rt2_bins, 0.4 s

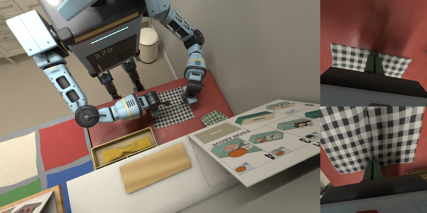R 399 41 14, 0 1 -100, 98 -20 0, 3. L 452 264 14, 1 -1 -100, 98 -21 1, 3. Base. Camera 650 -111 964, -26 21 -94, 54 84 4

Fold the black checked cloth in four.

0 130 127 143 128 128 128 241 130 129 143 128 128 128 255 128 128 128
